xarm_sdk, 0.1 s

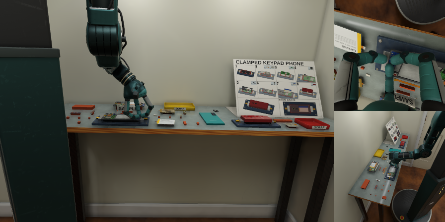R 294 149 23, 18 -9 -98, -49 85 -17, 9, tips 0 -14 137, 10 6 134, -11 6 134. Base. Camera -186 -544 296, 65 71 -28, 75 -67 3
arm.set_servo_cartesian([294.2, 148.6, 22.8, -170.2, 6.0, -148.9])
arm.set_gripper_position(52)
arm.move_thumb(0.0, -14.1, 136.6)
arm.move_index(10.3, 5.9, 134.3)
arm.move_middle(-10.9, 6.3, 134.1)
base.move(0.0, 0.0, 0.0)

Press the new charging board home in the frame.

arm.set_servo_cartesian([294.0, 147.1, 11.2, -170.1, 5.9, -148.8])
arm.set_gripper_position(69)
arm.move_thumb(0.0, -14.0, 136.6)
arm.move_index(11.8, 6.8, 136.6)
arm.move_middle(-13.0, 7.4, 137.0)
base.move(-0.3, 0.0, 0.0)
